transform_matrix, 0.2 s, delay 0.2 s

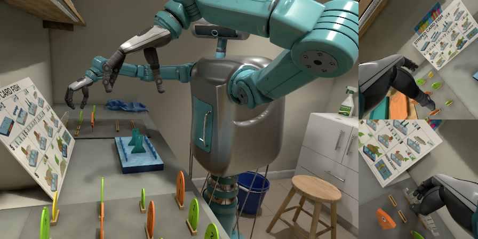R 641 -277 130, 6 2 -100, 94 34 6, 22, tips 15 28 125, 24 65 126, 6 66 126. L 450 288 318, 0 0 -100, -100 0 0, 96, tips 15 12 123, 21 -106 124, 4 -106 125. Base. Camera 512 809 399, -30 -91 -28, -95 29 9
right matrix: -0.342 0.938 0.058 0.641 0.940 0.342 0.020 -0.277 -0.001 0.061 -0.998 0.130; gripper: 0.022; thumb: 0.015 0.028 0.125; index: 0.024 0.065 0.126; middle: 0.006 0.066 0.126
left matrix: 0.003 -1.000 0.000 0.450 -1.000 -0.003 -0.003 0.288 0.003 0.000 -1.000 0.318; gripper: 0.096; thumb: 0.015 0.012 0.123; index: 0.021 -0.106 0.124; middle: 0.004 -0.106 0.125
base: 0.000 0.000 0.000

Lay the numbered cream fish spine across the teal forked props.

right matrix: -0.060 0.996 0.059 0.694 0.998 0.060 0.003 -0.328 0.000 0.059 -0.998 0.117
left matrix: 0.003 -1.000 -0.001 0.450 -1.000 -0.003 -0.003 0.289 0.003 0.001 -1.000 0.317
